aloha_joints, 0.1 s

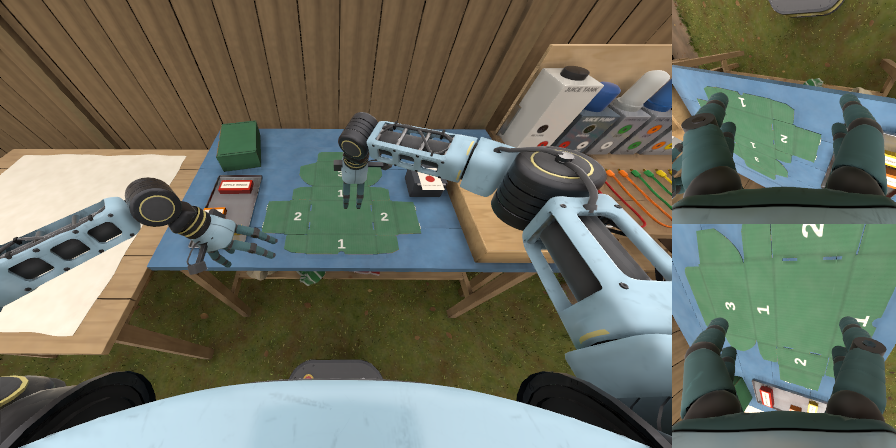R joints 86 15 -96 71 71 -72 -120, 610 -46 971, 34 0 -94, -94 0 -34, 112, tips 19 -66 131, 19 66 131, -19 66 131, -19 -66 131. L joints 34 76 -45 126 89 -69 -48, 386 213 963, 6 -41 -91, 2 91 -41, 112, tips 19 66 131, 19 -66 131, -19 -66 131, -19 66 131. Torso joints 754. Base. Head 0 54. Camera 127 1 1444, 58 0 -81, 0 -100 0
[0.588, 1.325, -0.790, 2.196, 1.557, -1.200, -0.843, 1.00, 0.019, 0.066, 0.131, 0.019, -0.066, 0.131, -0.019, -0.066, 0.131, -0.019, 0.066, 0.131, 1.502, 0.267, -1.674, 1.245, 1.240, -1.251, -2.086, 1.00, 0.019, -0.066, 0.131, 0.019, 0.066, 0.131, -0.019, 0.066, 0.131, -0.019, -0.066, 0.131, 0.754, 0.000, 0.000, 0.000, 0.001, 0.948]

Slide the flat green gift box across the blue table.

[0.548, 1.296, -0.731, 2.180, 1.612, -1.274, -0.854, 1.00, 0.019, 0.066, 0.131, 0.019, -0.066, 0.131, -0.019, -0.066, 0.131, -0.019, 0.066, 0.131, 1.503, 0.267, -1.673, 1.244, 1.240, -1.251, -2.087, 1.00, 0.019, -0.066, 0.131, 0.019, 0.066, 0.131, -0.019, 0.066, 0.131, -0.019, -0.066, 0.131, 0.754, 0.000, 0.000, 0.000, 0.002, 0.947]
